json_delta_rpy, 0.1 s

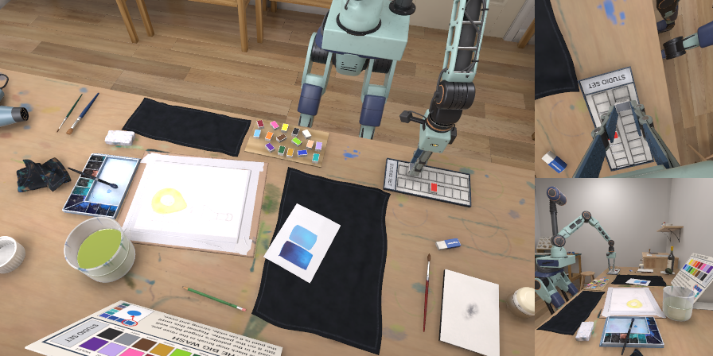R 465 254 49, 0 1 -100, -100 -1 0, 29. Base. Camera 1176 5 936, -52 -16 -84, -26 97 -2

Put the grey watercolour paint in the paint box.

{"arm": {"position": {"x": 0.1, "y": 0.2, "z": -2.0}, "grip": 0.14}}
